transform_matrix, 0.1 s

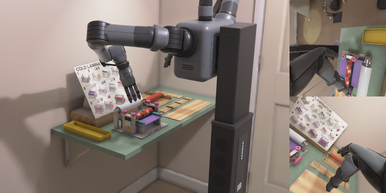R 396 -314 286, 0 0 -100, 100 0 0, 96, tips 17 -13 122, 29 106 123, 6 107 125, -18 107 121. L 425 74 227, 21 -57 -80, 74 -44 51, 96, tips 17 13 122, 29 -106 123, 6 -107 125, -18 -107 121. Base. Camera -740 1518 799, 56 -77 -31, -80 -59 0
right matrix: 0.000 1.000 0.000 0.396 1.000 0.000 0.000 -0.314 0.000 0.000 -1.000 0.286; gripper: 0.096; thumb: 0.017 -0.013 0.122; index: 0.029 0.106 0.123; middle: 0.006 0.107 0.125; ring: -0.018 0.107 0.121
left matrix: 0.635 0.744 0.210 0.425 0.700 -0.437 -0.565 0.074 -0.328 0.506 -0.798 0.227; gripper: 0.096; thumb: 0.017 0.013 0.122; index: 0.029 -0.106 0.123; middle: 0.006 -0.107 0.125; ring: -0.018 -0.107 0.121
base: 0.000 0.000 0.000

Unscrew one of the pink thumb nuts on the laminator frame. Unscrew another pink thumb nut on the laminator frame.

right matrix: 0.000 1.000 -0.001 0.396 1.000 0.000 0.000 -0.314 0.000 -0.001 -1.000 0.286
left matrix: 0.221 0.939 0.265 0.418 0.911 -0.101 -0.401 0.096 -0.350 0.329 -0.877 0.211
